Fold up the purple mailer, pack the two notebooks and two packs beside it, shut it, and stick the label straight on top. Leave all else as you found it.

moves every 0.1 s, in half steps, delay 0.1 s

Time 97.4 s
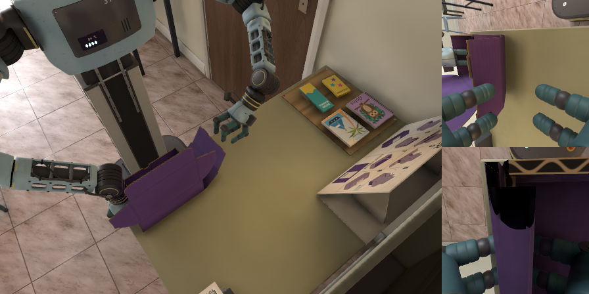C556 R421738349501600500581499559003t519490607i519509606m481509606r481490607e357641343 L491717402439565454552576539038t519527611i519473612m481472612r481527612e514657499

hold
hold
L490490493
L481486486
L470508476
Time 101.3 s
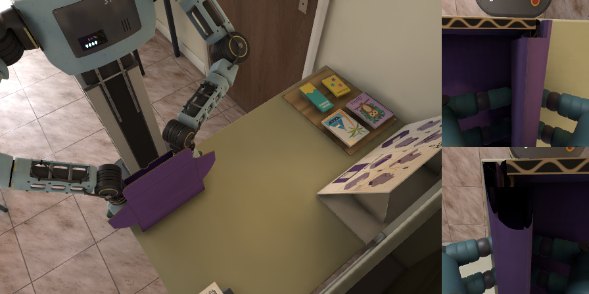C556 R421738349502600501581498559003t519490607i519509606m481509606r481490607e357640343 L463735381500600500579500561005t519513606i519492603m481492603r481512605e498668448

L497496500t500493495
hold
L497498500i500506496
L498498499
hold
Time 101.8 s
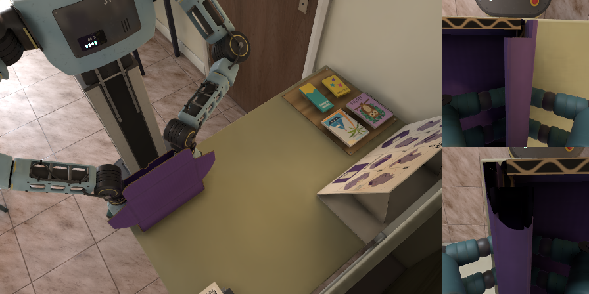C556 R421738349502600501581498559003t519490607i519509606m481509606r481490607e357640343 L464735381500600500579500561004t519511606i519492604m481491605r481511605e499668448

L500496500
L499496502
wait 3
L500504500t500497497i500503498m500504498r500493495
L500508500t500501500i500501500m500501500r500501500
L499514502t500502500i500498500m500498500r500502500
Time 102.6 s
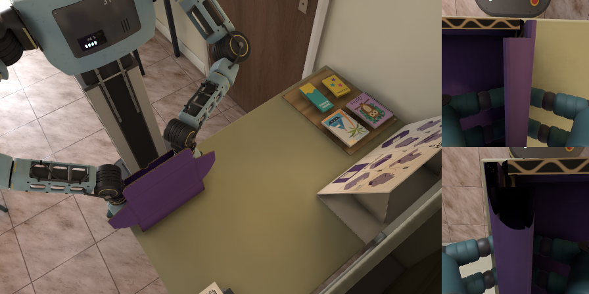C556 R421738349502600501581498559003t519490607i519509606m481509606r481490607e357641343 L464735381500600500580500561004t519512606i519491604m481491605r481511606e499668448

L499516502
L500518503
L502520501
L502520501
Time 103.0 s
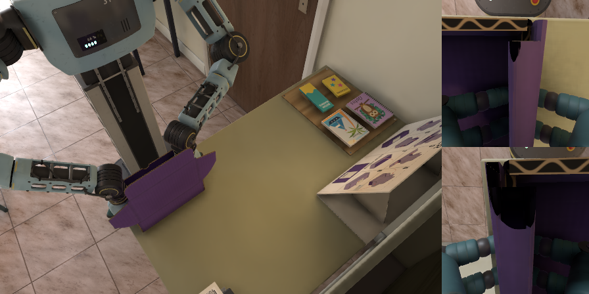C556 R421738349501600500581499559003t519490607i519509606m481509606r481490607e357641343 L464737381500600499580500560008t519514606i519489604m481489605r481513606e498669448

L502522501
L502522501503500500500r500499500
Lt500499499
hold
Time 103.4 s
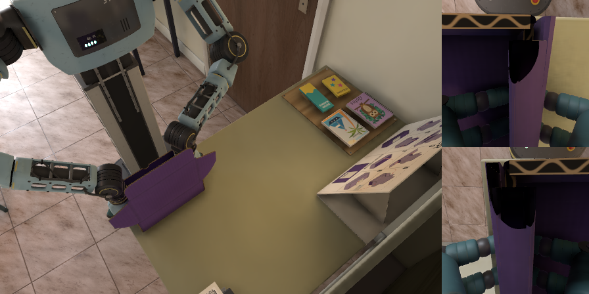C556 R421738349501600500581499559003t519490607i519509606m481509606r481490607e358641343 L463737381500600499580500560008t519514606i519489604m481489605r481514606e498669448

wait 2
L502504501t500502503i500501505m500501505r500503504
L502488501t500503503
L502486501m500502504r500503503
Li500498501m500504501
L502494504t500495497i500506496m500506495r500493496
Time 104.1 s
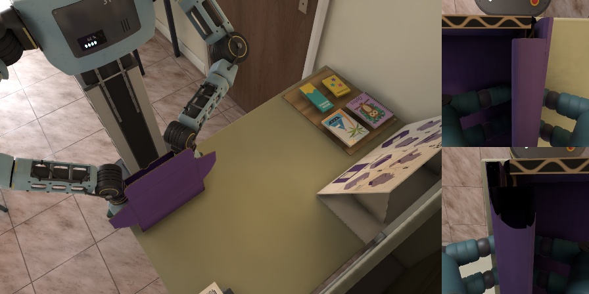C556 R421738349501600501581499559003t519490607i519509606m481509606r481490607e357641343 L463736381500600500580500560011t519516609i519489609m481489609r481516609e498669448

Lt500490493i500513489m500512488r500486490
L502502501t500487490i500517485m500516483r500482485
Lt500491493i500514488m500515486r500485488
Lt500492495
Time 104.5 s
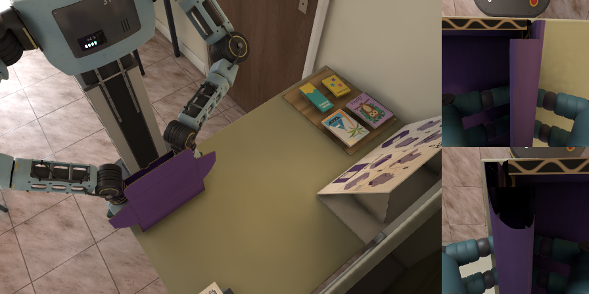C556 R421738349501600501581499559003t519490607i519509606m481509606r481490607e357641343 L464736381500600501580499560003t519512606i519493606m481493607r481512606e498668448

Lm500514488r500486490
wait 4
L502498504
hold
hold
hold
L503504502t500494496i500510492m500511491r500489492
L503510502t500498498i500504497m500504497r500496497
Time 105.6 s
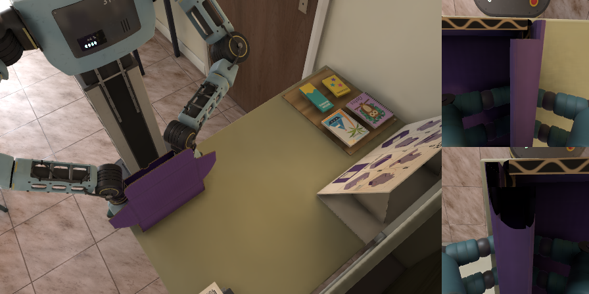C556 R421738349501600501581499559003t519490607i519509606m481509606r481490607e357641343 L464736381500600500580499560003t519512606i519493606m481493607r481512607e498668448

L503514502t500501500i500499500m500499500r500501500
L502518504t500503500i500497500m500497500r500503500
L500522503
L500524503
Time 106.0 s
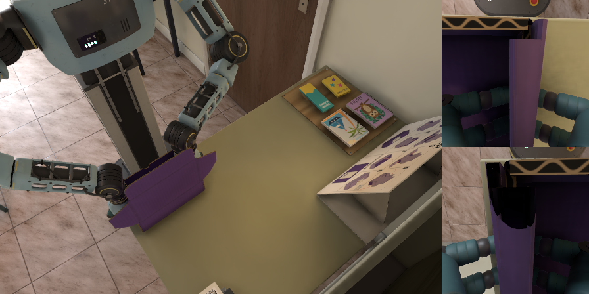C556 R421738349501600500581499559003t519490607i519509606m481509606r481490607e358641343 L464737381500600500580500560006t519513606i519491606m481491607r481513606e498669448

hold
hold
L502518504
hold
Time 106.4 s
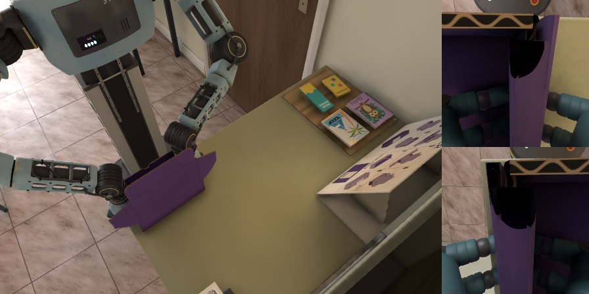C556 R421738349501600500581499559003t519490607i519509606m481509606r481490607e358641343 L464738381500600500580500560009t519515606i519490606m481490607r481515607e498669448

hold
R499504502 L502508504t500498503i500502503m500502503r500497503
R500500503 L505498504
R509498504e517496497 L515498503t500497502i500503502m500503502r500502502
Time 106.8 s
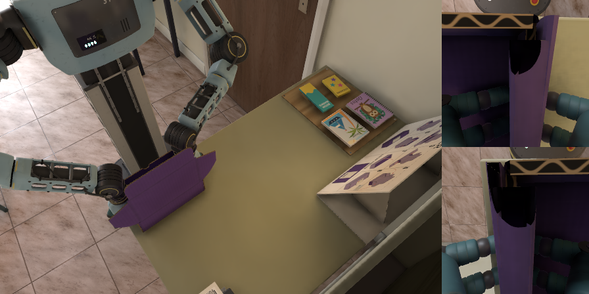C556 R421738349501600501581499559003t519490607i519509606m481509606r481490607e358641343 L464738381500600500580500560008t519514608i519490607m481491607r481514608e498669448

R522498506499502502500 L528498506500502500500t500499499i500501499m500501499r500498498
R531498508 L538500505t500494495i500508493m500509493r500490492
R534498508 L541500505t500490491i500514487m500514487r500483487
R524498508499502502500 L529500504500502500500t500489491i500516486m500516485r500484487
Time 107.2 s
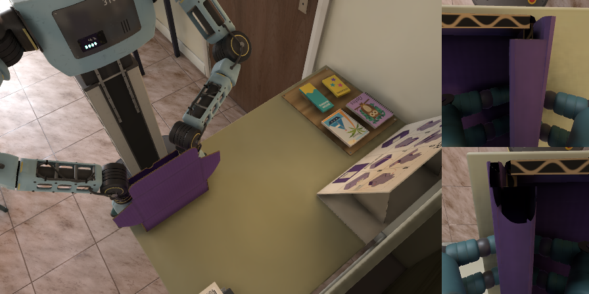C556 R425738350501600500581499558003t519490607i519509606m481509606r481490607e360640343 L468737381500600500580500560004t519512608i519492607m481492608r481512607e499668449

Lt500491492r500485488
R503500502 Lt500491493i500514487m500515486
hold
Lr500486489
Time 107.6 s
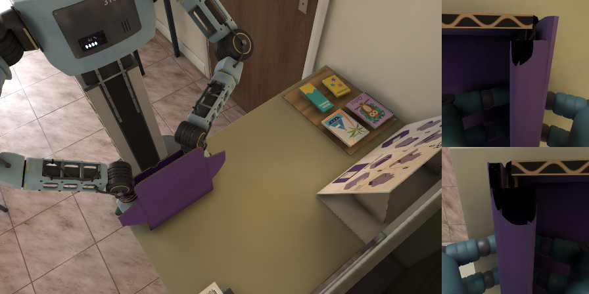C556 R427737351500600500582499558003t519490607i519509606m481509606r481490607e363641343 L470737382500600500581500559003t519512607i519493607m481492607r481511607e501668450

hold
B501501500
B505507500
B513519500
B522531501
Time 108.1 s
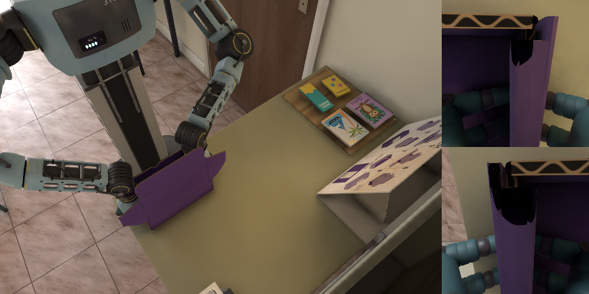C556 R428737350501600500582499558003t519490607i519509606m481510606r481490607e364641343 L471737382501600500581499559003t519512607i519493607m481492607r481511607e502668450

L512502504 B528540501
B531544501
B530543501
B526537501
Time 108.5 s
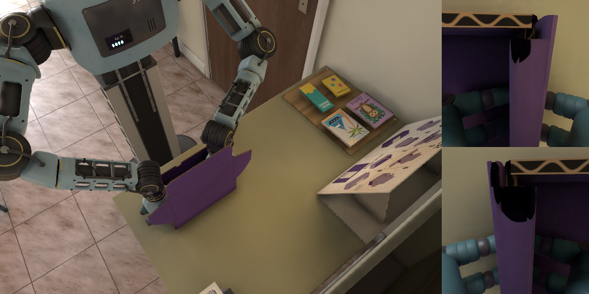C556 R449738351500600500582499558003t519490607i519509606m481509606r481490607e384641344 L492737382500600500581500559003t519512607i519493607m481492607r481511607e521668451

B519526500
B509513500
hold
hold
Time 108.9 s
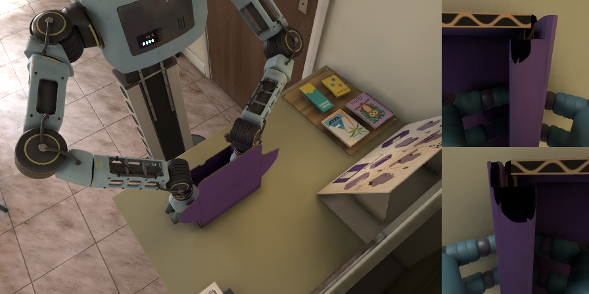C556 R464738351500600500581500558003t519490607i519509606m481509606r481490607e398641344 L507737383500600500581500559003t519512607i519493607m481492607r481511607e536668451

hold
Li500514486m500515485r500486490
hold
hold
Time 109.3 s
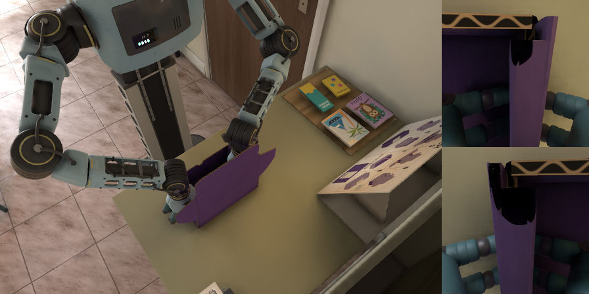C556 R462737351501600500581499558003t519490607i519509606m481510606r481490607e398641344 L505737383501600500581499559003t519512607i519493607m481492607r481511607e535668451

hold
hold
R499494502500500500500t500505496i500491493m500491493r500509493 L499502502
R499488502t500501499i500498498m500498498r500502498 L499508502
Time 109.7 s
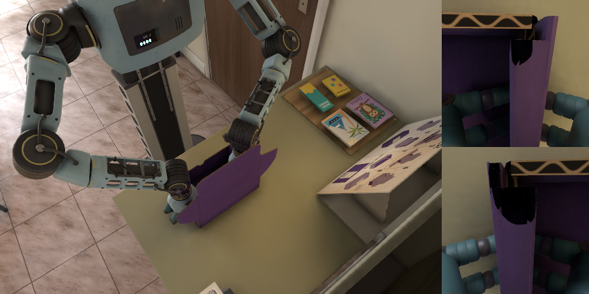C556 R463738351501600500581499558003t519490607i519509606m481510606r481490607e398641344 L506737383500600500581499559003t519512607i519493607m481492607r481511607e536668451

R500484503t500498500i500502500m500502500r500498500 L500512503
R499478502500500500500t500497500i500503500m500503500r500497500 L500514503
R499454502504500495500t500494500i500507500m500506500r500493500 L500514503
R499428502507498490500t500483504i500518504m500517504r500482504
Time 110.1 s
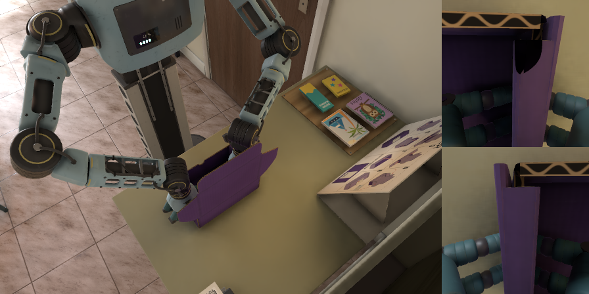C556 R462736351501600500581499558008t519488607i519512607m481512607r481488608e398640344 L506738382500600500581500559003t519512607i519493607m481492607r481511607e536668452

R497408500511498485500t500474516i500529519m500529519r500471519 L500514503
R494402501512494484500t500467523i500531523m500532523r500469523 Li500514488m500514488r500485487
R485408497507476483500t500477518m500523518r500478517
R476422492502456484500r500487508
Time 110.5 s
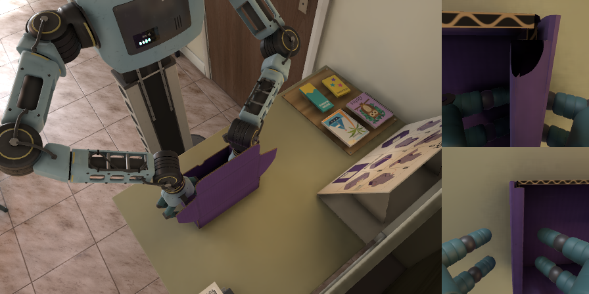C556 R462723352507600505581491559058t519462623i519536623m481536623r481463623e390635343 L506738382501600500581500559003t519512607i519493606m481493607r481511607e535668451

R467442488498438486500t500496502i500508503m500508503r500492503
R461454486494430488500t500498500r500495501e442470512
R459464485493428490500e445476514
R459466485491426488500e445478517
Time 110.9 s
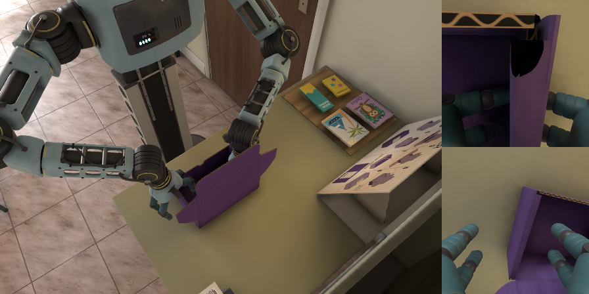C556 R457712350514599508560485579085t519449631i519551631m481551631r481449631e379630344 L506738382501600500581500559003t519512607i519493606m481493607r481511607e535668451

R458468486491426488500e449482519
R458470486491426488500
R461470482491426488500
R465472477491426488500
